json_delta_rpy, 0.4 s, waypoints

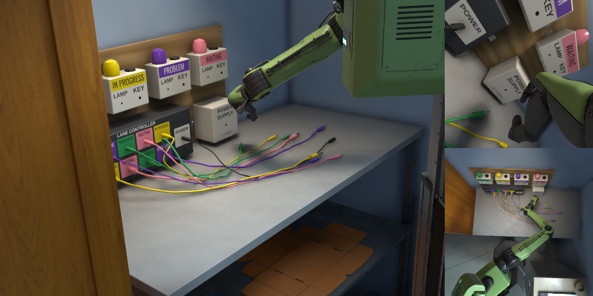R 314 -667 938, -21 -51 -83, 66 -71 26, 17, tips 17 25 106, 17 69 108, 6 44 74, -10 40 66. Base. Camera 311 955 1455, 5 -93 -36, -100 -3 -6

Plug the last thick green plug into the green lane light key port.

{"arm": {"position": {"x": 11.3, "y": -9.1, "z": -44.9}, "rotation": {"roll": 4.0, "pitch": 11.2, "yaw": 25.1}, "thumb": {"thumb_x": -0.1, "thumb_y": 0.1, "thumb_z": 0.0}, "index": {"index_x": 0.0, "index_y": 0.1, "index_z": 0.0}, "middle": {"middle_x": 0.0, "middle_y": 0.0, "middle_z": 0.1}, "ring": {"ring_x": 0.0, "ring_y": 0.2, "ring_z": -0.3}}}
